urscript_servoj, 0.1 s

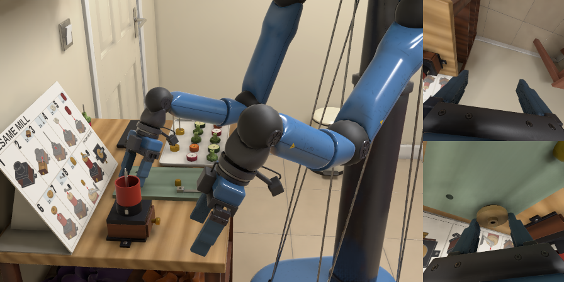R joints 2 17 96 6 -83 -11, 638 -215 898, 49 8 -87, -17 99 0, 56. L joints 9 45 76 17 -98 -38, 739 262 1048, 41 -22 -88, 55 83 5, 94. Torso joints 675. Base. Camera 1151 876 1592, -52 -73 -44, -81 59 -1
servoj([0.0396, 0.2975, 1.6698, 0.1030, -1.4537, -0.1963]) # right
rq_move(104) # right
servoj([0.1649, 0.7935, 1.3288, 0.2885, -1.7166, -0.6577]) # left
rq_move(0) # left
set_torso([0.675])
set_base([0.000, 0.000, 0.0000])

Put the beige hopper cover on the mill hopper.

servoj([0.0396, 0.2982, 1.6640, 0.1030, -1.4492, -0.1968]) # right
rq_move(131) # right
servoj([0.1647, 0.7947, 1.3258, 0.2883, -1.7153, -0.6580]) # left
set_base([0.000, 0.000, 0.0003])
